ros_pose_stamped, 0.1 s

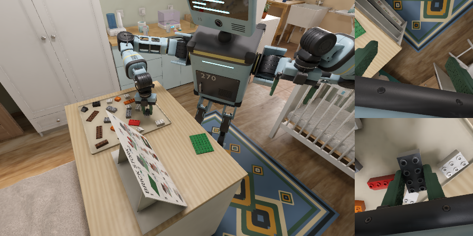R 414 -297 911, 0 0 -100, -36 93 0, 31. L 338 339 1186, 0 0 -100, 0 100 0, 110. Base. Camera 1048 201 1583, -67 -32 -67, -45 89 2
right_pose: {position: {x: 0.4140, y: -0.2975, z: 0.9107}, orientation: {x: -0.184, y: 0.983, z: 0.001, w: 0.001}}
right_gripper: {position: 0.0305}
left_pose: {position: {x: 0.3377, y: 0.3390, z: 1.1857}, orientation: {x: 0.000, y: 1.000, z: -0.001, w: 0.001}}
left_gripper: {position: 0.1100}
base: {forward: 0.0000, left: 0.0000, turn_left: 0.000}

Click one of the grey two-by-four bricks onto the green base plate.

right_pose: {position: {x: 0.4195, y: -0.2482, z: 0.9155}, orientation: {x: -0.209, y: 0.978, z: 0.002, w: 0.000}}
right_gripper: {position: 0.0000}
left_pose: {position: {x: 0.3384, y: 0.3397, z: 1.1854}, orientation: {x: 0.000, y: 1.000, z: -0.001, w: 0.001}}
base: {forward: 0.0000, left: 0.0001, turn_left: 0.000}
